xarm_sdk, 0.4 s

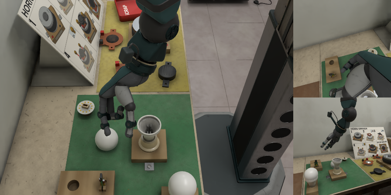R 407 343 169, -5 75 -66, 75 -41 -52, 32, tips 15 14 124, 15 79 125, 6 43 74. Camera 347 722 736, 0 -64 -77, -100 0 0
arm.set_servo_cartesian([406.5, 343.0, 168.7, -141.4, -32.8, 37.8])
arm.set_gripper_position(280)
arm.move_thumb(15.4, 14.4, 124.3)
arm.move_index(15.1, 78.6, 125.4)
arm.move_middle(6.2, 43.4, 73.9)

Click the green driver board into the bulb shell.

arm.set_servo_cartesian([441.3, 385.2, 120.4, -170.2, -42.3, 78.9])
arm.set_gripper_position(308)
arm.move_thumb(15.4, 12.6, 124.3)
arm.move_index(15.1, 81.7, 125.3)
arm.move_middle(6.2, 43.0, 74.5)
